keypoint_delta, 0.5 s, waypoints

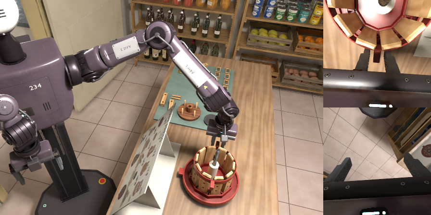R -378 759 468, 0 100 0, 88 0 47, 110. L 246 860 670, 0 100 0, -97 0 25, 29. Base. Camera 1856, 1 70 72, 100 -2 0

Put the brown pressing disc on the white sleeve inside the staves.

R499500501501499499501499499 L494446529477499495523499503 B500500500
